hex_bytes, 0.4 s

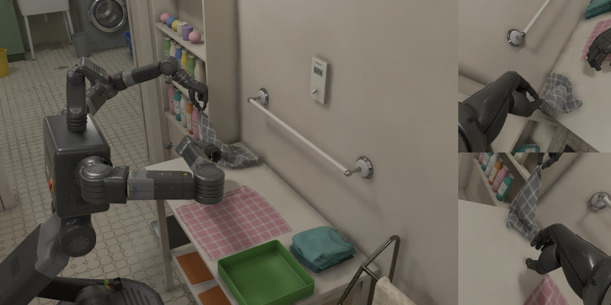R -109 1005 1634, 17 96 24, 39 -28 88, 29, tips 15 25 124, 21 68 126, 4 69 126, -13 69 122, -28 72 109. L -139 863 1861, 14 99 -2, -98 14 16, 0, tips 15 -40 123, 16 -54 124, 6 -45 63, -10 -43 56, -22 -42 51. Base. Camera 1841, -1 50 86, 100 2 0

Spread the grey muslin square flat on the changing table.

93F9478CD84076B64EB757FF80E80080080080080080080080080080080B7F28008038017FF800800800FFF800800800800800800800800800800800800800800800800800800
